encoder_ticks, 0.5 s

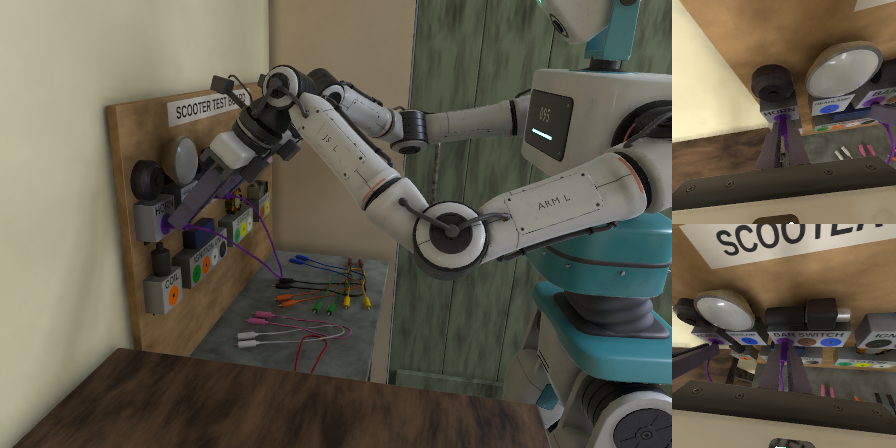R joints 76 9 -60 73 38 -77 66, 700 -8 1071, 69 16 -71, -9 -95 -30, 12. L joints 65 11 -33 74 22 -90 21, 717 156 1069, 65 -1 -76, -10 -99 -7, 12. Torso joints 392. Base. Camera 434 871 1320, 6 -94 -33, -100 -7 3
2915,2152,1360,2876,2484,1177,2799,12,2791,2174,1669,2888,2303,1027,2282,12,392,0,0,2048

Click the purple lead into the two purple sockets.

2922,2145,1355,2836,2484,1210,2786,0,2799,2165,1668,2849,2296,1067,2274,0,391,0,0,2048
